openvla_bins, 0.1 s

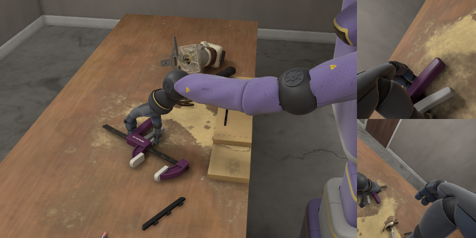R 112 -323 978, 0 83 56, -98 -10 15, 83, tips 17 -11 104, 26 92 107, 7 92 107. L -90 42 1081, -7 89 46, 86 28 -42, 59, tips 17 -4 106, 26 -79 107, 7 -79 107. Camera 1542, -1 -83 -56

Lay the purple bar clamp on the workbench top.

128 128 128 128 128 128 255 128 128 128 128 128 128 128 128 128 128 129 129 128 128 128 136 128 128 128 128 128 128 128 128 128
